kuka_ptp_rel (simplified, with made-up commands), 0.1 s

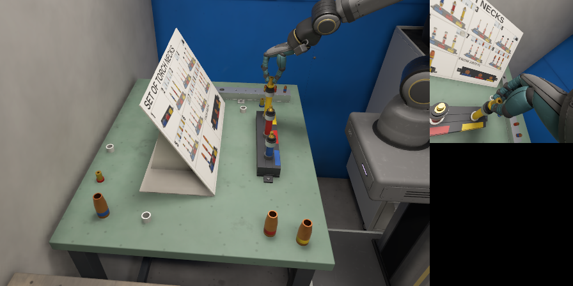R joints 23 -12 11 133 -19 24 41, 421 -89 175, 6 9 -99, 80 -59 0, 8, tips 12 28 105, 20 47 106, 5 49 106. Torso joints 567. Base. Camera 515 743 627, 6 -76 -64, -100 -8 0

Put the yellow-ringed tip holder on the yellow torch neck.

PTP_REL {A1 1.68, A2 2.78, A3 5.10, A4 -2.70, A5 -5.35, A6 8.14, A7 14.95}
GRIP(0.0)
